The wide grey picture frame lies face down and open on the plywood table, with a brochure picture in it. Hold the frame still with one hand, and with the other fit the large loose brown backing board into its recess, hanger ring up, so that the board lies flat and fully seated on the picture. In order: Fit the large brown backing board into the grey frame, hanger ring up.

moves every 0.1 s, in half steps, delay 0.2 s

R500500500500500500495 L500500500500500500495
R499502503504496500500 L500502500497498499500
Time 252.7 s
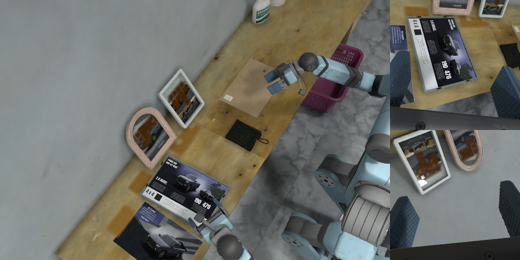C558 R545836505414545476503457410094e669868522 L479825366454543578580482557094e565859277

R499504505511490498489 L500506500493498497488
R497506511517484497500 L499508503491496493500
R498510515522478494493 L499512503489494493492
R498512520525476495500 L499514503486494492500
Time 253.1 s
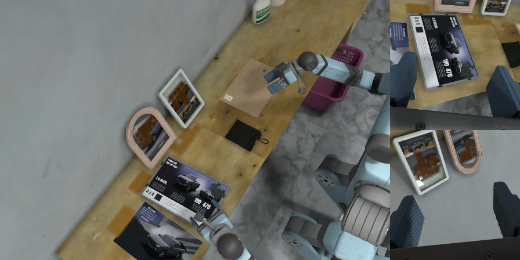C558 R545836506416547474507462408081e669867523 L479826366454546576579483559082e565859276

R498514520525476495492 L499514503486494492492
R496512521525476495500 L499516503486494492500
R495512524525474495492 L499516503486494492493
R495514524526474496500 L499518503486492492500
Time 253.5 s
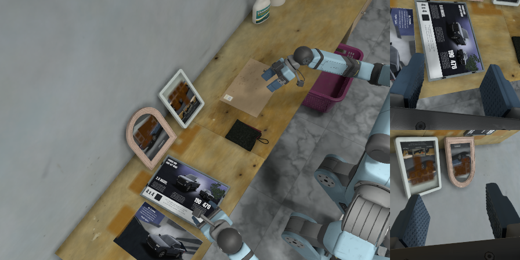C558 R544839510423556469523479405066e668860532 L479829367454556568575484564066e561856274

R496516525526476496492 L499518503486492492492
R495516526525476495500 L499516503485494490500
R493516527526476494493 L498518504485494490492
R496516528526476494500 L498518504486494492500
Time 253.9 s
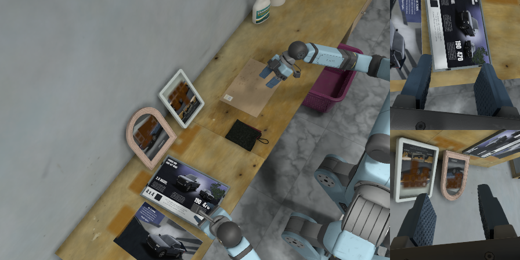C558 R543842515431565467541497409050e666853538 L479833368454566559571487569051e556852273

R495514531525476495492 L499518503486494492493
R495516531525476495500 L500520504486494492500
R495518531525476495492 L500520504486494492492
R493518532526476496500 L500520504486494492500
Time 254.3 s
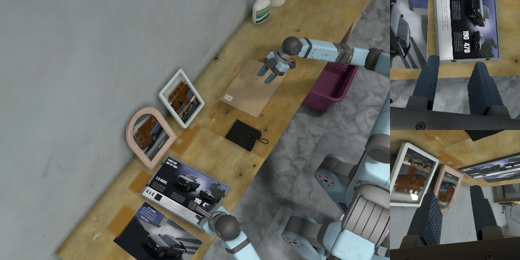C558 R542846522440574469557512419035e663847543 L479837369456575549567490574036e551849273

R493516535526476496493 L498520504486492492492
R493516535525476495500 L498522504486492492500
R494518534526474494492 L500520504486494492493
R493518535527476495500 L500520504486494492500
